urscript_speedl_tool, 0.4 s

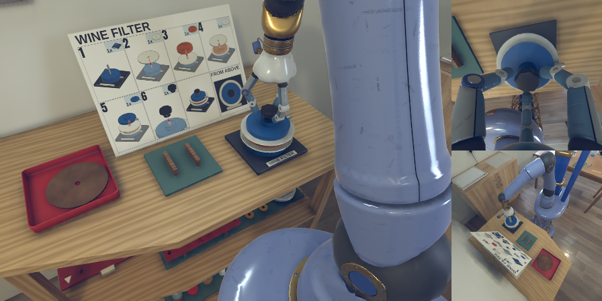R 105 406 556, 0 100 0, 99 0 -16, 49, tips 0 -33 146, 28 16 146, -29 17 147. Base. Camera 526, 0 70 71, 100 0 0

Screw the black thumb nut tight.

speedl(in_tool([0.000, 0.001, -0.002, 0.01, 0.00, -2.10]), a=5)
rq_move(166)
set_thumb([0.000, 0.000, 0.000])
set_index([0.000, 0.000, 0.000])
set_middle([0.000, 0.000, 0.000])
set_base([0.000, 0.000, 0.000])
